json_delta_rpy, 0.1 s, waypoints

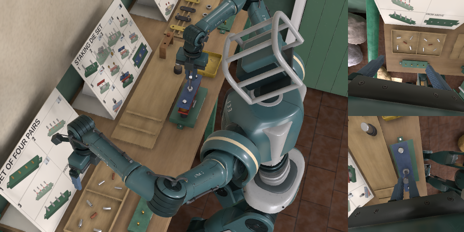R 356 -156 178, 0 -1 -100, -99 -16 0, 14. L 411 436 282, 0 0 -100, 0 -100 0, 110. Base. Camera -191 1102 1608, 28 -57 -77, -89 -46 2

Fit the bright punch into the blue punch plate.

{"right": {"position": {"x": 0.0, "y": 0.0, "z": -29.7}, "rotation": {"roll": 0.2, "pitch": 0.2, "yaw": -0.2}, "grip": 0.00}, "left": {"position": {"x": 0.2, "y": 0.1, "z": -0.1}}, "base": {"forward": 0.1, "left": 0.2, "turn_left": 0.0}}
